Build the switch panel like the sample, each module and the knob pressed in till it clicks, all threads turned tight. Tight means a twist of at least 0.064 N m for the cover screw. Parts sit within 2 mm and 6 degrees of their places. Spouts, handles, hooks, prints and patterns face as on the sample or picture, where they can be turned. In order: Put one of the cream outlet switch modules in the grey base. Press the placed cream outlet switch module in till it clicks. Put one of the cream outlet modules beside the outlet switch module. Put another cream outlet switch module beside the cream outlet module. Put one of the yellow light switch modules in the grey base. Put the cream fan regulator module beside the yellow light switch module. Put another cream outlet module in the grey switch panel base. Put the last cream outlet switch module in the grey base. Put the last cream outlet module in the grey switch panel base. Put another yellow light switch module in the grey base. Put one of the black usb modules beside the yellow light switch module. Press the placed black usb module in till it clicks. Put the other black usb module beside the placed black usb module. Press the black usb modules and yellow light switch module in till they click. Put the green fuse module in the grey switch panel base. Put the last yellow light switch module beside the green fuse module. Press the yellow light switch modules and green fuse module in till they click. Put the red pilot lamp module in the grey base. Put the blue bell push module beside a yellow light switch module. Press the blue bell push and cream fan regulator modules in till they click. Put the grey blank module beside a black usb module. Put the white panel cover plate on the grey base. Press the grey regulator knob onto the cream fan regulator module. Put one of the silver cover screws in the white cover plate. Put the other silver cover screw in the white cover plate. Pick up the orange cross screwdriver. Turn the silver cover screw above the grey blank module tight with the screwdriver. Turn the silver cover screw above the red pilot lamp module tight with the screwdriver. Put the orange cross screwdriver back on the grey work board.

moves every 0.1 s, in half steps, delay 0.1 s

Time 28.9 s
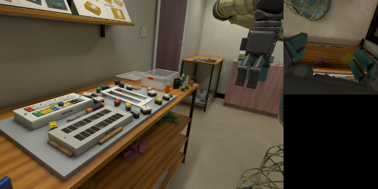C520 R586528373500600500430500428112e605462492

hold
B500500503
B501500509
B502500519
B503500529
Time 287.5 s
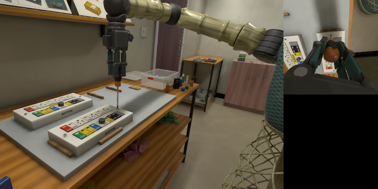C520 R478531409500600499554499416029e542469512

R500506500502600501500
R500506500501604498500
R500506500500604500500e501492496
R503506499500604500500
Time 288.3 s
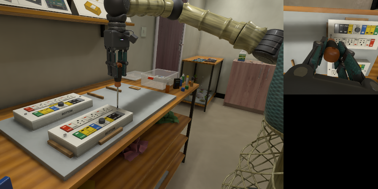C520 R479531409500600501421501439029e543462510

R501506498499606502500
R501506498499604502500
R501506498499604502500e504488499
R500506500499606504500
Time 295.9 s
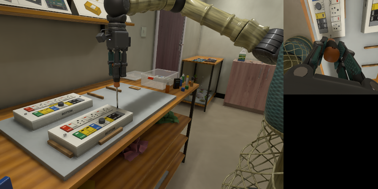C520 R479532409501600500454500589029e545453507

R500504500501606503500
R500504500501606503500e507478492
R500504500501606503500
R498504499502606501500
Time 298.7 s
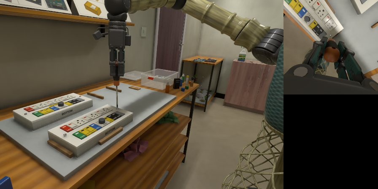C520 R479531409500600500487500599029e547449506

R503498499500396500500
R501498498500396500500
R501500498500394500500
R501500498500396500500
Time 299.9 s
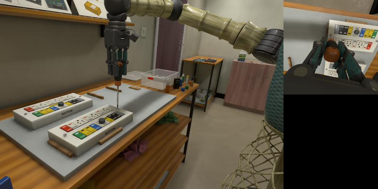C520 R479531409500600500441500419029e543464511

R500500500500414500500
R500500500500438500500
R503500499500466500500
hold
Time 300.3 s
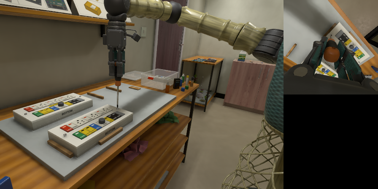C520 R479531410500600500495500400029e542467512

R501498498500498500500
hold
R501498498
hold
R501500498
R501502496
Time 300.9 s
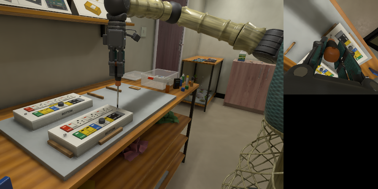C520 R479531409500600500496500400029e542467512

R501508498
R501510498500504500500
R501506498500524500500
R501506498500548500500
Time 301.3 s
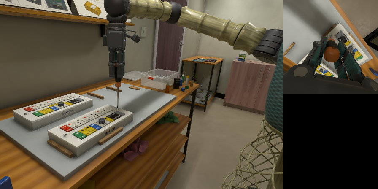C520 R479532409500600500495500400029e542468512

R500506500500576500500
R500506500500596500500
R500506500500604500500
R500506500500604500500e504490499
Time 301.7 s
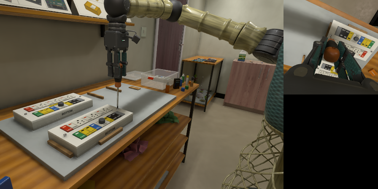C520 R479532409500600500445500416029e542465511

R501506498499606502500
R501506498499606502500
R501506498499606502500
R500506500499606502500
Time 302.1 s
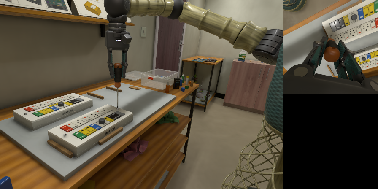C520 R479532409500600500402500480029e543461510

R500504500499606502500e505484498
R498504499500606500500
R498504499500606500500
R500504500499606502500
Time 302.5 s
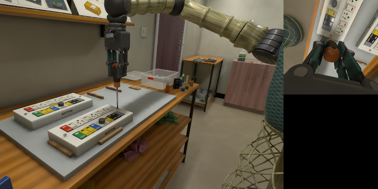C520 R479532409501600500417500556029e544457509

R501504498501606503500
R501504498501606503500e504482493
R500504500502606501500
R500504500499606502500
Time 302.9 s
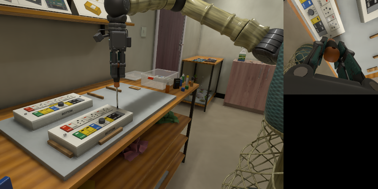C520 R479532409500600500482500598029e545452507

R500504500499606502500
R500504500502604501500
R498504499502604501500
R500504500502606501500
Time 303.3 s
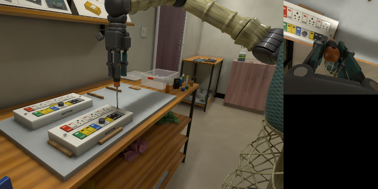C520 R479532409500600500558500581029e547446504

R500504500502606501500
R500504500502602501500
R500504500502584501500
R500504500502562501500
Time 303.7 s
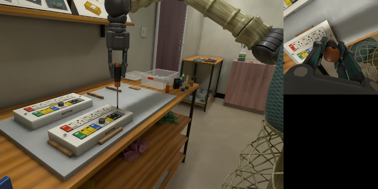C520 R479532409500600499599500516029e549438500

R500504500500536500500
hold
hold
R500496500
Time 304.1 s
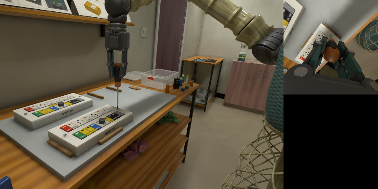C520 R479532409500600500599500486029e551435498

R500490500500496500500
R500488500500476500500
R501494498502450501500
R501500498500424500500e489532520
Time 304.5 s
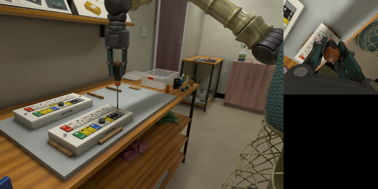C520 R479531409500600500600500494029e551435498

R500500500500404500500
R499500502500398500500
R501498498500396500500
R501500496500396500500
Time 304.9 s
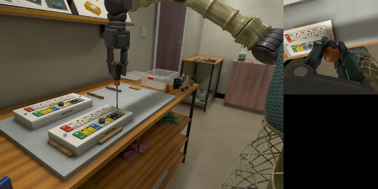C520 R479531410500600500582500557029e549442503

R501500498500396500500
R500500500498396499500
R502498501498396499500e490534516
R500500500500394500500
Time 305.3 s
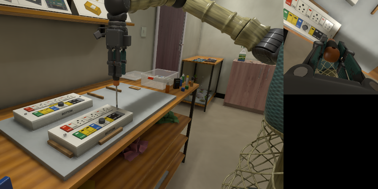C520 R479531409500600500518500598029e547448506

R500500500500394500500
R501500498500396500500
R501500498500396500500
R501498498500396500500
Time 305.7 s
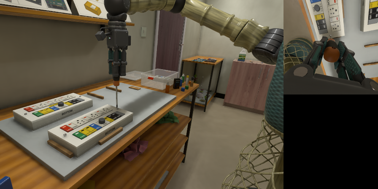C520 R479531409500600500442500581029e545454508

R501498498500396500500e493528508
R500500500500394500500
R500500500500396500500
R501500498500396500500
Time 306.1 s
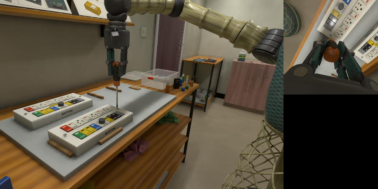C520 R479531409500600500401500515029e544460510

R503498499500396500500
R503500499501396498500
R501500498501394498500
R501500498500394500500
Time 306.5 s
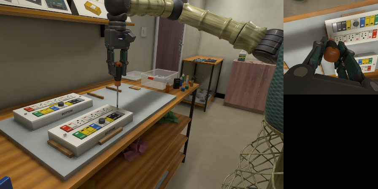C520 R479531409500600500420500440029e543463511

R500498500500400500500e496524507
R500498500500416500500
R500500500498436499500
R501508498500466500500
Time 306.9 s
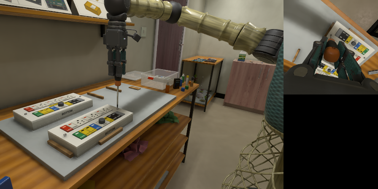C520 R479531409500600500481500402029e542468512

R501512498500494500500
R501508498500522500500
R500504500500548500500
R501504498502576501500
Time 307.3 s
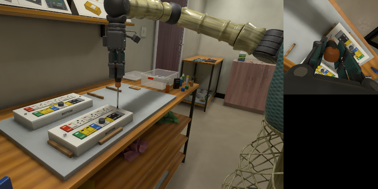C520 R479532409500600500489500401029e542468512

R501504498502596501500
R501504498499604502500
R502504501499608502500
R500504500499606502500e504492501
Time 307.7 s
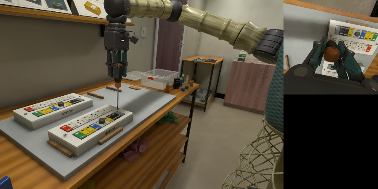C520 R479532409500600500430500428029e542465511

R500504500500606500500
R498504499500606500500
R501504498499606502500
R501504498501606503500
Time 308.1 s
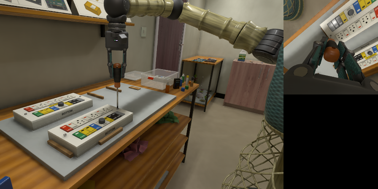C520 R479532409501600500400501500029e543462510

R501504498501606503500
R498504499500608500500
R500504500499608502500
R500504500501606503500
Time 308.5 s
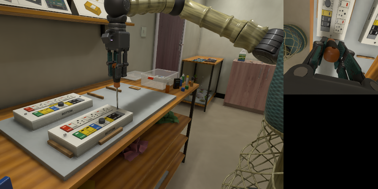C520 R479532409501600500430500571029e544456509

R501504498501606503500
R499504497502606501500e505480491
R500504500502606501500
R500504500499606502500
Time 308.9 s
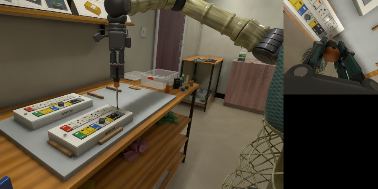C520 R479532409500600500502500600029e546451506

R500504500501606503500
R500504500502606501500
R500504500502606501500
R500504500502606501500
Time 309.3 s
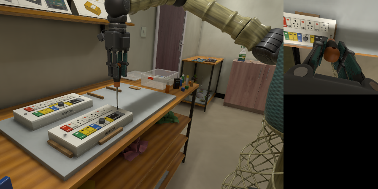C520 R479532409500600500573500568029e547445504

R500504500502602501500e506472481
R500504500502586501500
R500504500502564501500
R500504500500536500500
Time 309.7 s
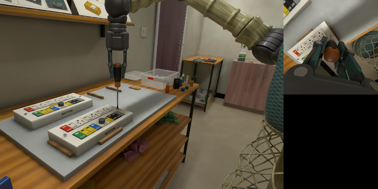C520 R479532409500600500600500502029e549439500

hold
hold
R500496500
R500490500500496500500
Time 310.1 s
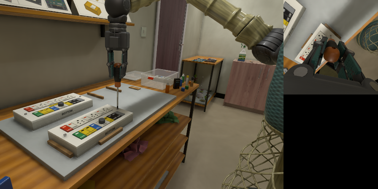C520 R479532409500600499599500486029e550437499

R500490500502476501500
R501494498502450501500
R501498498501424498500
R500500500498406499500
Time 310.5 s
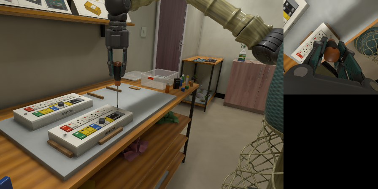C520 R479531409500600500600500506029e550438500

R500500500498398499500
R500500500500396500500
R501498498500396500500
R501500498500396500500
